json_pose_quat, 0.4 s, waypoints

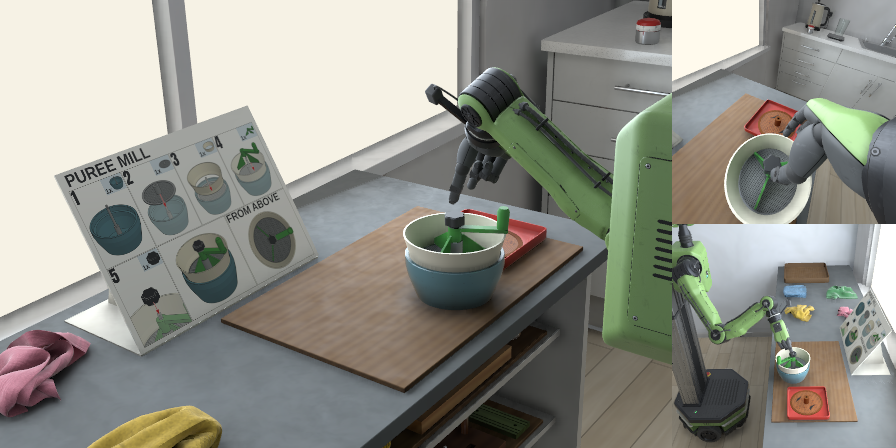R 576 -427 192, 36 9 -93, 9 -99 -6, 36, tips 11 12 124, 16 83 126, 7 44 69, -10 42 60. Base. Camera -189 808 764, 59 -70 -40, -78 -62 -5
{"arm": {"position": [0.576, -0.427, 0.192], "rotation": [0.038, -0.981, -0.041, -0.187], "gripper": 0.036, "thumb": [0.011, 0.012, 0.124], "index": [0.016, 0.083, 0.126], "middle": [0.007, 0.044, 0.069], "ring": [-0.010, 0.042, 0.060]}, "base": [0.000, 0.000, 0.000]}

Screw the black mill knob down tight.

{"arm": {"position": [0.548, -0.472, 0.236], "rotation": [0.002, -0.992, -0.111, -0.057], "gripper": 0.041, "thumb": [0.014, 0.008, 0.124], "index": [0.015, 0.085, 0.126], "middle": [0.006, 0.044, 0.074], "ring": [-0.010, 0.041, 0.065]}}
